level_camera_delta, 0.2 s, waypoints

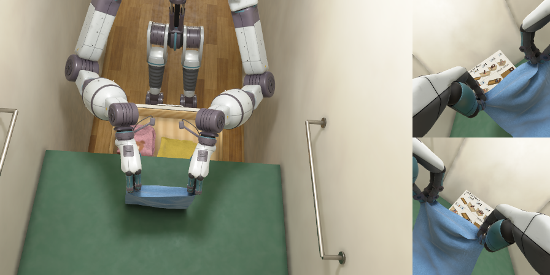R -109 1324 485, 5 92 -39, 12 -39 -91, 0, tips 22 62 149, 30 75 153, 6 74 153. L 102 1326 480, -4 92 -39, 10 39 91, 0, tips 22 -54 151, 31 -70 154, 6 -65 152. Base. Camera 2385, 10 88 46, 99 -11 0

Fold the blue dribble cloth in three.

R499508492502500500500t502512494i500490497m501495498 L500508492502500500501t502483493i499517493m501503499 B500500500
